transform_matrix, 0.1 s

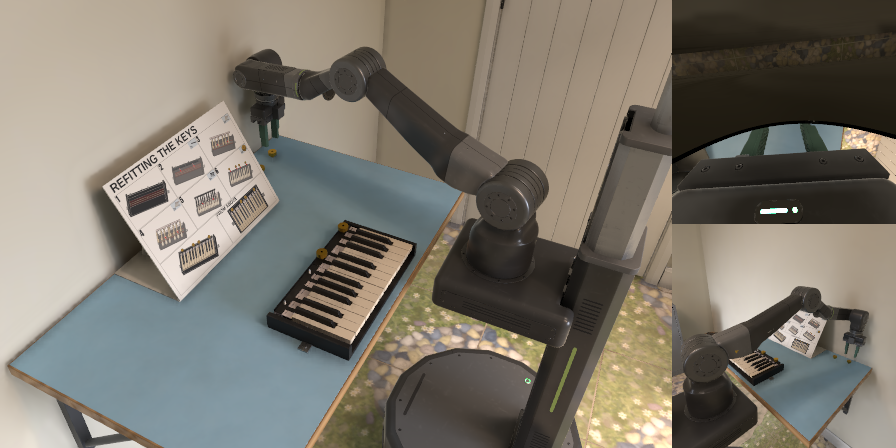R 792 -195 64, -1 0 -100, -1 -100 0, 45. Base. Camera -75 1109 1004, 35 -70 -63, -89 -45 1
matrix: 1.000 -0.009 -0.010 0.792 -0.009 -1.000 0.000 -0.195 -0.010 0.000 -1.000 0.064; gripper: 0.045
base: 0.000 0.000 0.000

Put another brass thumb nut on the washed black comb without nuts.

matrix: 1.000 -0.005 -0.003 0.792 -0.005 -1.000 0.005 -0.196 -0.003 -0.005 -1.000 0.053
